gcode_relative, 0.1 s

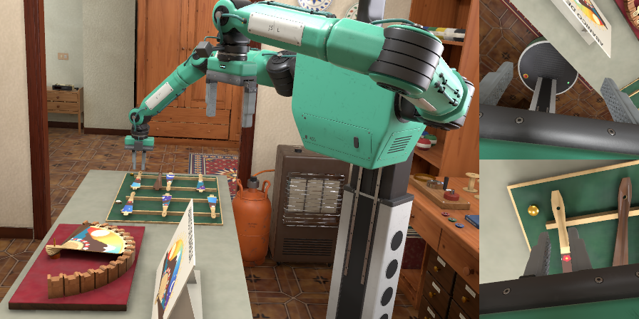R 182 -896 58, 1 -1 -100, -80 60 -1, 23. L 499 -9 460, 0 0 -100, 0 -100 0, 110. Base. Camera 1213 806 672, -65 -70 -27, -74 66 7

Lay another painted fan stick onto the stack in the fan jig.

T1 G91 G1 X-0.2 Y0.0 Z-0.6
